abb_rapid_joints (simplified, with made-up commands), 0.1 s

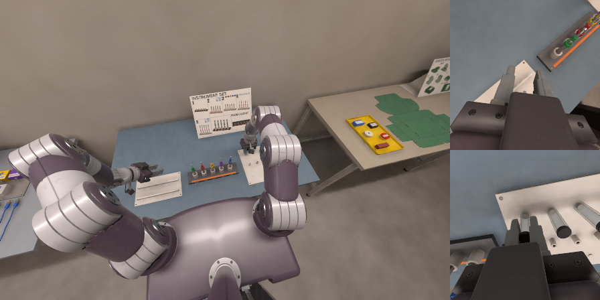R joints 11 58 32 64 0 26 -11, 497 -277 49, 0 0 -100, 0 -100 0, 18. L joints 34 25 49 95 -96 -42 17, 421 248 179, 43 -52 -74, -76 -65 1, 34. Torso joints 856. Base. Camera 11 -15 890, 53 -12 -84, -23 -97 0
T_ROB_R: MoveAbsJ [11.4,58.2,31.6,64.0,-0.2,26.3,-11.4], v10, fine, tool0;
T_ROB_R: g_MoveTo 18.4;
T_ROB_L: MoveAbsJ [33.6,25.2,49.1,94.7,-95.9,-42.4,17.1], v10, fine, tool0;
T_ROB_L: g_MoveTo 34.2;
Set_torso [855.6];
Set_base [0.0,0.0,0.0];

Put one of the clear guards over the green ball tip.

T_ROB_R: MoveAbsJ [11.4,56.2,31.8,65.3,-0.3,26.8,-11.4], v80, fine, tool0;
T_ROB_R: g_MoveTo 0.0;
Set_base [0.1,-0.1,0.0];
